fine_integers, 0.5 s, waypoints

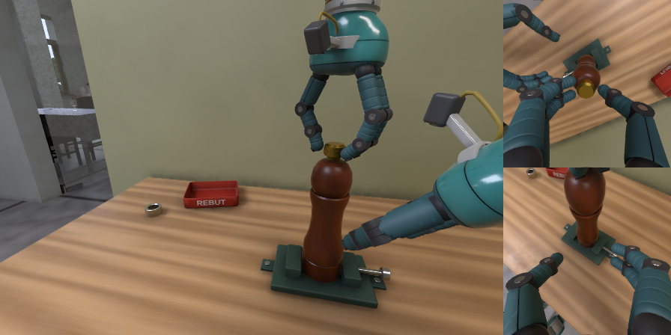R 455 -33 141, 47 47 -75, 71 -71 0, 71, tips 0 -45 146, 12 43 147, -12 43 147. L 520 30 221, -1 1 -100, 44 90 0, 32, tips 0 25 145, 12 -24 147, -12 -25 147. Base. Head 20 19. Camera 196 31 293, 89 32 -33, 34 -94 0
45521,-3345,14132,-25004,-10337,-9506,7102,0,-4480,14554,1151,4332,14651,-1152,4332,14651,52005,2993,22076,-7138,-30462,-69,3220,0,2485,14535,1151,-2437,14673,-1151,-2454,14698,0,0,0,3434,3347

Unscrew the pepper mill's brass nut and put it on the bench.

45525,-3350,14149,-25002,-10337,-9510,7147,0,-4512,14555,1152,4370,14652,-1151,4370,14652,52138,2869,22085,-22216,-22094,-28,3273,0,2477,14531,1151,-2448,14667,-1152,-2444,14695,3,4,1,3431,3345
